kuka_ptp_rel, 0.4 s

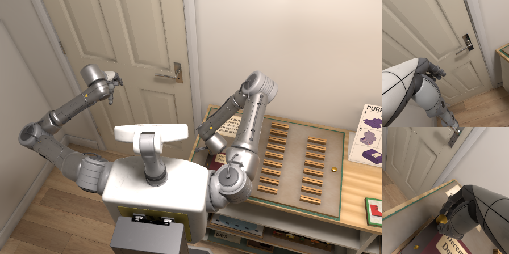R joints 99 33 -126 118 -153 54 -51, 517 -104 100, 1 0 -100, 98 19 1, 18, tips 16 34 134, 26 69 135, 7 67 135, -11 46 61. L joints 39 69 -19 131 60 -94 55, 585 337 397, 0 0 -100, -100 0 0, 104, tips 9 10 133, 25 -112 135, 7 -113 135, -11 -113 131. Torso joints 822. Base. Camera -467 -243 1523, 61 14 -78, 15 -99 -6

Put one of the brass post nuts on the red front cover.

R: PTP_REL {A1 -2.58, A2 1.80, A3 2.57, A4 -0.23, A5 0.13, A6 1.14, A7 -3.45}
R: GRIP(3.0)
L: PTP_REL {A1 -0.05, A2 0.00, A3 0.01, A4 -0.01, A5 -0.02, A6 0.03, A7 -0.02}
